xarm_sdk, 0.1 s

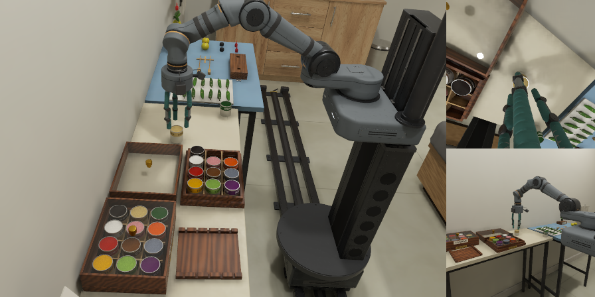R 680 76 79, 0 -1 -100, 97 -25 0, 54. Base. Camera 560 1183 802, -4 -80 -60, -100 -1 7
arm.set_servo_cartesian([679.9, 76.0, 79.4, 179.8, 0.2, 75.7])
arm.set_gripper_position(356)
base.move(0.0, 0.0, 0.0)

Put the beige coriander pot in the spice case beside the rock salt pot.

arm.set_servo_cartesian([680.6, 76.3, 79.7, 179.4, 0.2, 75.6])
